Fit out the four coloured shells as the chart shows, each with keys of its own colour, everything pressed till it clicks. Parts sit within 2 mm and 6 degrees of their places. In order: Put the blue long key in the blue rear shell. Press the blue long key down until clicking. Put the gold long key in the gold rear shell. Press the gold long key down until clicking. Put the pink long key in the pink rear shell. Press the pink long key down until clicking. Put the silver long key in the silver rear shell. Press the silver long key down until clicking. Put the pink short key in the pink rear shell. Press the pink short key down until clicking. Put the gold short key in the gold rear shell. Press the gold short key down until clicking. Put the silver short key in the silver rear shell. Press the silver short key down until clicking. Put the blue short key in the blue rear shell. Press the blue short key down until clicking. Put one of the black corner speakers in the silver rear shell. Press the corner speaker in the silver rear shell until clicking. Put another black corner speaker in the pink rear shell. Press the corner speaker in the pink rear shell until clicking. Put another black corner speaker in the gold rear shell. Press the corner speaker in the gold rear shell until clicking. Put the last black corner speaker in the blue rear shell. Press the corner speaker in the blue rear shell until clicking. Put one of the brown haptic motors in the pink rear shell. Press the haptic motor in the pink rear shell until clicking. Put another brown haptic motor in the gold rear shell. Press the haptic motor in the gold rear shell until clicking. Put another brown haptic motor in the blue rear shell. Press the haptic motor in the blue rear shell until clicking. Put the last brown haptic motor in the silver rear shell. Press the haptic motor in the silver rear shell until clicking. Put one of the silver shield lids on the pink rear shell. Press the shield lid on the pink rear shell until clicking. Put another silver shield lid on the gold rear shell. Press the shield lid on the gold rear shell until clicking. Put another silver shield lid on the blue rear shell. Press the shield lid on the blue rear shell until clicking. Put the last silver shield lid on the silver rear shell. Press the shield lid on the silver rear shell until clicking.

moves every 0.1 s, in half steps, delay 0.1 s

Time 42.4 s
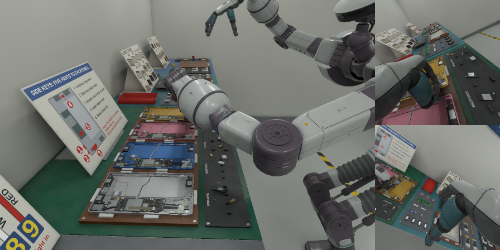C524 R549521594501600500400501510119t521486652i530630654m506630655e653530645 L503607511511599511508510401000t524452633i528434636m509444579e561579389

hold
hold
L502504496
L506510494502500500500
L504512496
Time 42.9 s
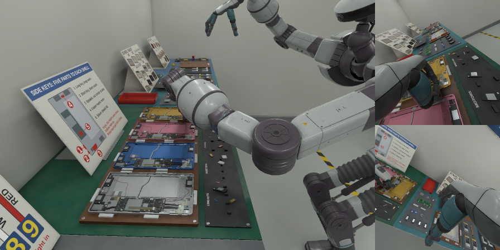C524 R549521594501600500400501510119t521486652i530630654m506630655e653530645 L503607511510599511508510401000t524452633i528434636m509444579e561579390

L500508498
L496504500
L496502500t501495498i501505498
Lt500498499i500502499
Lt500501500i500499500
